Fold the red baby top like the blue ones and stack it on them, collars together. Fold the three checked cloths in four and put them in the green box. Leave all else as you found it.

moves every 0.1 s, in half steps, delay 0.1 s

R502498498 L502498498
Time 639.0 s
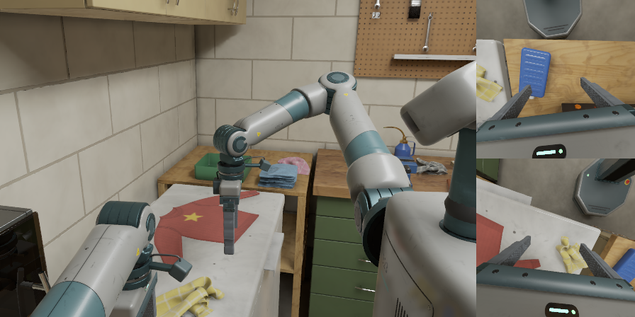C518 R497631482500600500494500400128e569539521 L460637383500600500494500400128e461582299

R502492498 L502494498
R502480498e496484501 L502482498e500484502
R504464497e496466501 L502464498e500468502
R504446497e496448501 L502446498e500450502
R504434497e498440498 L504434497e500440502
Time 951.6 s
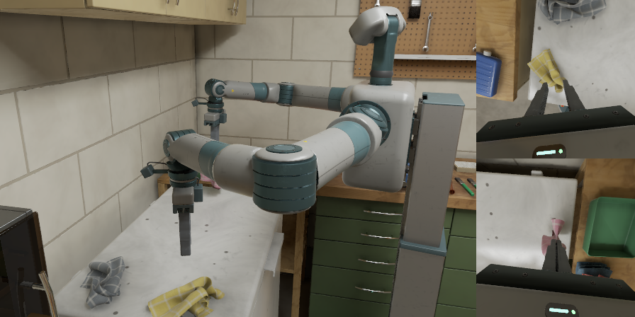C518 R477620646497600502531499595002e555563681 L469630468500600500490500599039e521556401

hold
hold
hold
hold
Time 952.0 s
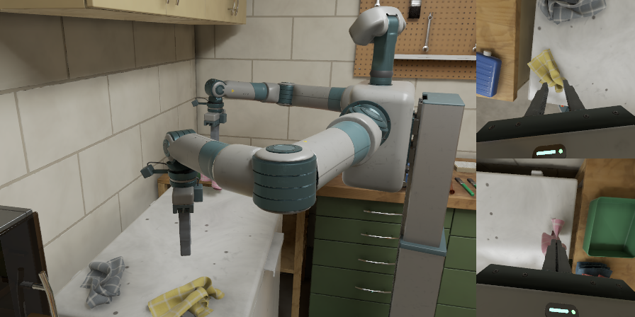C518 R477620646497600502531499595002e555563681 L469630468500600500490500599039e521556401

hold
hold
hold
hold
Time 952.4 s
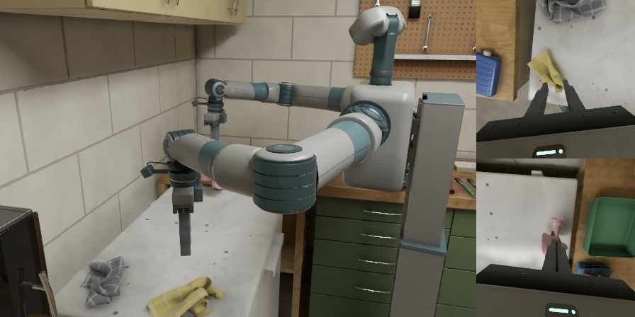C518 R477620646497600502531499595002e555563681 L469630468500600500490500599039e521556401

hold
hold
hold
hold
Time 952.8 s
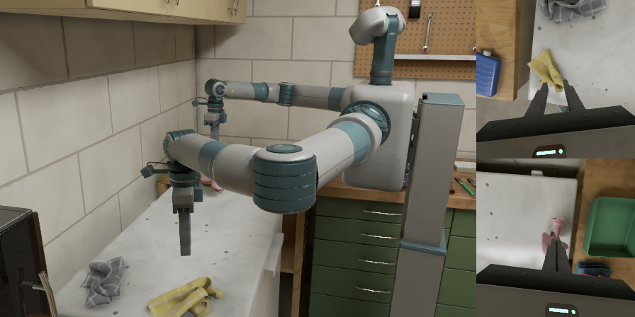C518 R477620646497600502531499595002e555563681 L469630468500600500490500599039e521556401

hold
hold
hold
hold
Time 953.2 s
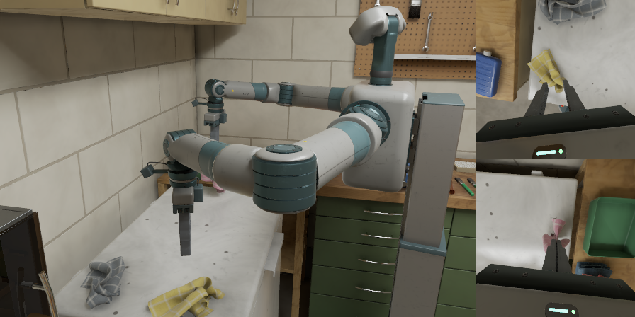C518 R477620646497600502531499595002e555563681 L469630468500600500490500599039e521556401

hold
hold
hold
hold
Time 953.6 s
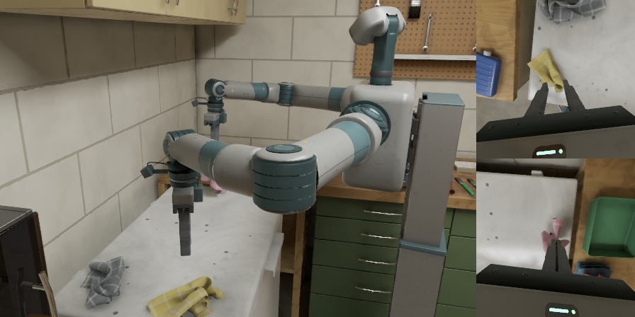C518 R477620646497600502531499595002e555563681 L469630468500600500490500599039e521556401

hold
hold
hold
hold
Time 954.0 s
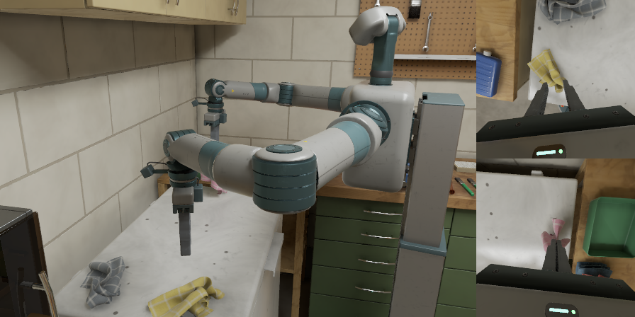C518 R477620646497600502531499595002e555563681 L469630468500600500490500599039e521556401

hold
hold
hold
hold
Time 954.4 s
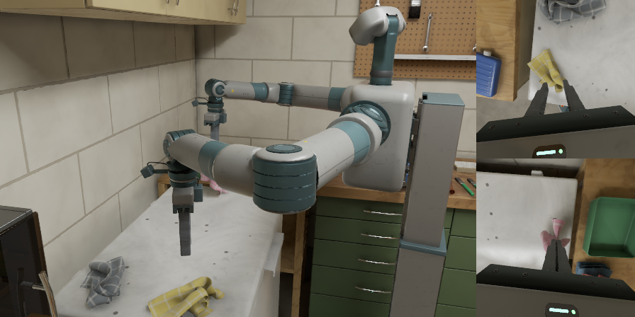C518 R477620646497600502531499595002e555563681 L469630468500600500490500599039e521556401

hold
hold
hold
hold
